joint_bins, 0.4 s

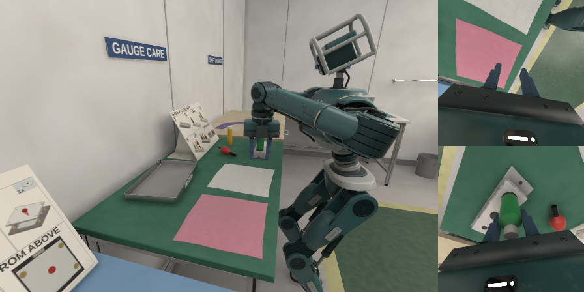R joints 103 49 -102 135 -93 89 -49, 335 -185 950, 12 -13 -98, 71 70 -1, 41. L joints 114 76 -95 119 -76 103 -45, 360 331 1051, 1 -1 -100, -100 0 -1, 41. Torso joints 373. Base. Camera 398 1014 1324, 14 -93 -33, -99 -14 -1

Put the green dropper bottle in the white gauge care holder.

123 128 125 128 121 126 129 72 128 128 128 128 128 128 128 94 128 128 128 128
